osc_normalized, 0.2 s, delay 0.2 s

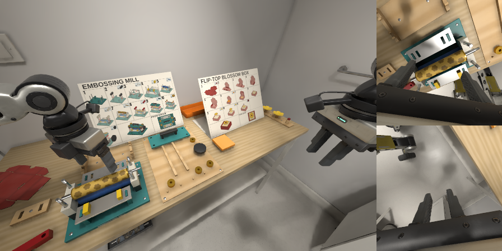R 332 -330 192, 0 0 -100, 100 -1 0, 31. L 346 261 137, 1 0 -100, -24 -97 0, 94. Base. Head 0 37. Camera 127 0 440, 80 0 -61, 0 -100 0

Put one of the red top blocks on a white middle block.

[0.000, 0.000, 0.000, 0.000, 0.000, 0.000, 0.44, 0.020, 0.003, 0.035, 0.000, 0.000, 0.206, -0.72, 0.000, 0.000, 0.000, 0.000, 0.000]
